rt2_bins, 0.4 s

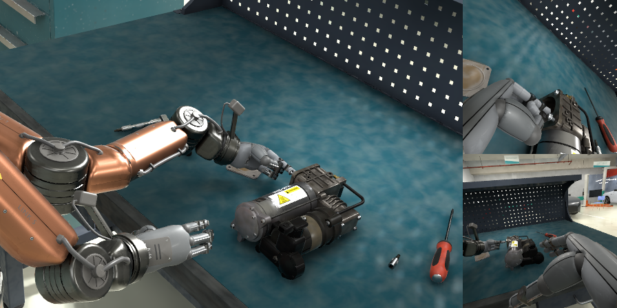R 503 -84 177, -4 86 -51, 97 15 18, 81, tips 13 -10 103, 18 89 104, 3 90 105, -11 90 102. L 685 269 70, 89 -42 -18, -30 -83 47, 0, tips 18 -37 67, 15 -41 105, 5 -37 62, -9 -34 55. Camera 591 -946 874, -1 84 -54, 99 8 9

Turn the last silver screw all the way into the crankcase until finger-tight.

0 128 128 128 128 128 128 0 128 128 128 128 128 128 128 128 128 128 128 128 125 124 137 128 128 128 255 128 128 128 128 128 128 128 128 128 128 128 128
